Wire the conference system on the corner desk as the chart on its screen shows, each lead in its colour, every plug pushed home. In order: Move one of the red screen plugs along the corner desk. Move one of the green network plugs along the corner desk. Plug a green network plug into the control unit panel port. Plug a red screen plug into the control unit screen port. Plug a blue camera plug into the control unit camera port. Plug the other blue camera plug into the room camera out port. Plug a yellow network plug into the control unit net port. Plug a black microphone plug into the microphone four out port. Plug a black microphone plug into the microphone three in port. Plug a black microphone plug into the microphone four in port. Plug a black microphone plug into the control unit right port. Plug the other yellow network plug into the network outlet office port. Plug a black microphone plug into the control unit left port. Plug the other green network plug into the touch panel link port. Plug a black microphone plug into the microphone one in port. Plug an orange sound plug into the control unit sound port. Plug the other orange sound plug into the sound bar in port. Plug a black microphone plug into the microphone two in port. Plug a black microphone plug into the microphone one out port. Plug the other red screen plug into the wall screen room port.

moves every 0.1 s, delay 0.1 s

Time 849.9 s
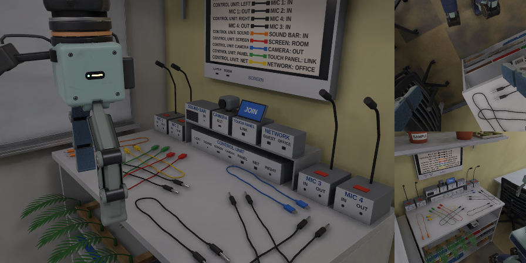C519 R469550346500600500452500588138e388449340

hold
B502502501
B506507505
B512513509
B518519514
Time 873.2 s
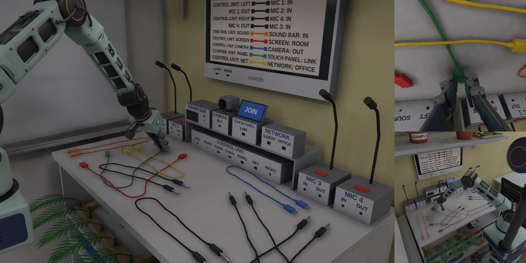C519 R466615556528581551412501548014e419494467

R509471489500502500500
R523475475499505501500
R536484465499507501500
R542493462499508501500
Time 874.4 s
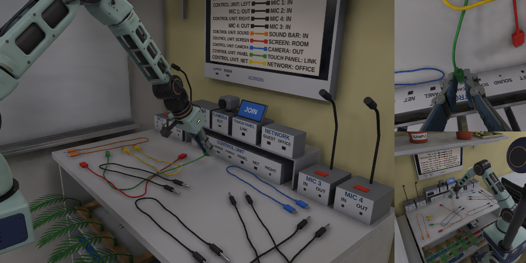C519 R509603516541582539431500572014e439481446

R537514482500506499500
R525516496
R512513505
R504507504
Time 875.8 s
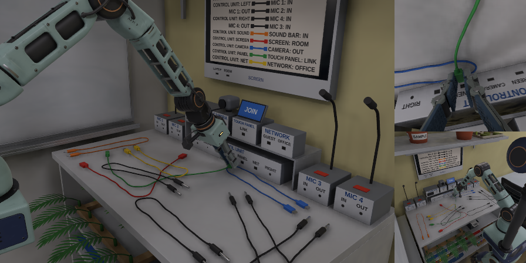C519 R526610509545582536437501578014e448489446

R503500501
R505500501501500500500
R505500503501500500500
R505500503
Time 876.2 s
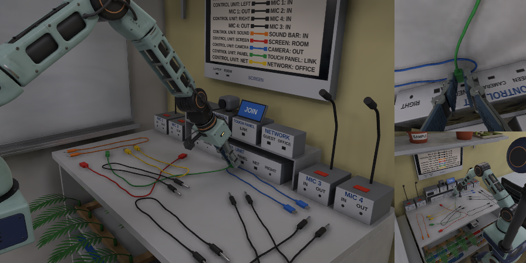C519 R527610510545581537437500578014e450489445

R504500503
R504501503
R504501504
R504500504
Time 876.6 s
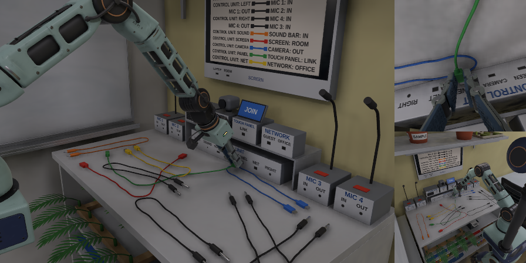C519 R529611511545581537437499578014e451491445

R504499504
R505500504
R506500505
R506500505
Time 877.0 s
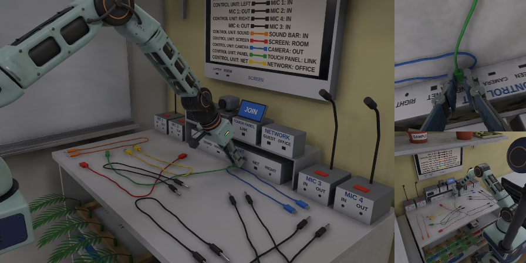C519 R530610512545581537437500578014e452492445

R507500506
R508500507
R509500507
R509500507
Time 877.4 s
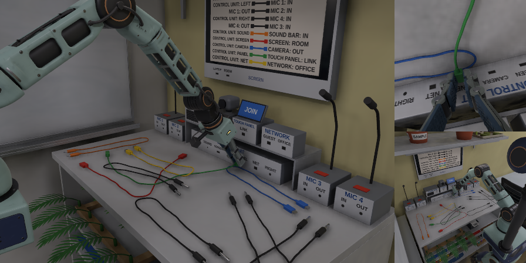C519 R531610513544582536437500578014e453493445

R501502501500500500500
R501501501501500499500
hold
hold
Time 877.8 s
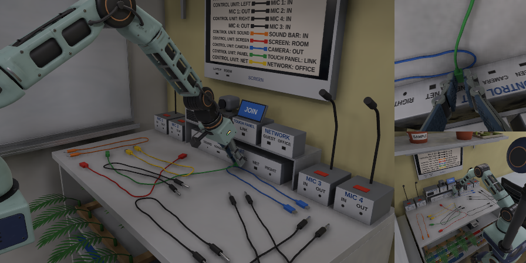C519 R531611513545582537437499578014e453493445

hold
hold
R500500500
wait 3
R500500500500500500522
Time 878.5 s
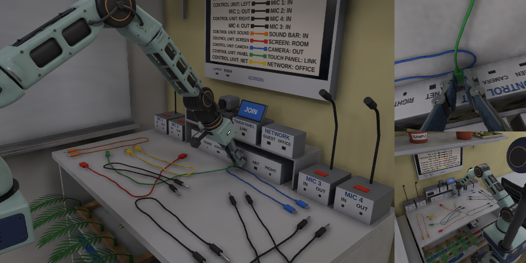C519 R531611513545582537437499578014e453493445

hold
hold
hold
hold
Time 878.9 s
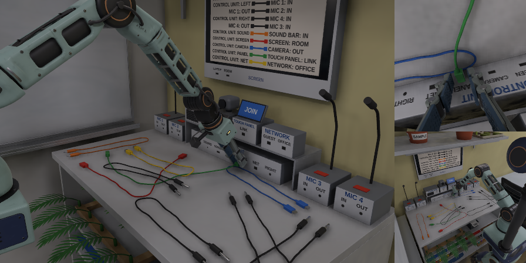C519 R531610513545582537437499578035e453493445

R496493497
R489481493501500499500
R476475497501498499500
R462477506499494500500
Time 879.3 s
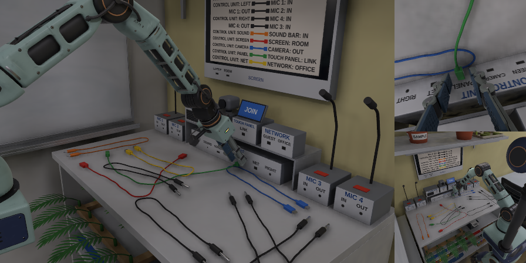C519 R529607512545581537437499578036e450488444

R453485517499491501500
R450494526499490501500
R451500530499489501500
R451502532499489500500
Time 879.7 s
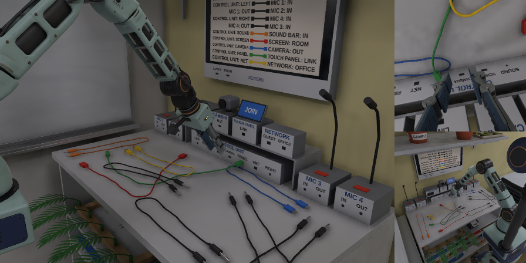C519 R510600517541581542428500570036e441480444

R453501530500489500500
R455502529500489500500
R464501523500492500500
R472501518500494500500
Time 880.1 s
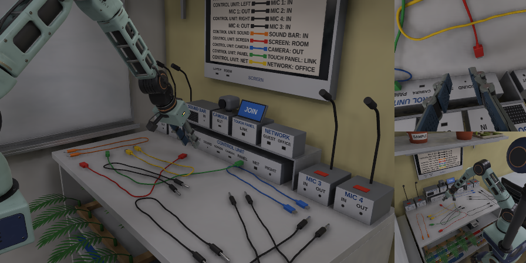C519 R489600531533581548418500557036e433479448

R484501511500496500500
R495501503
R499500500
hold
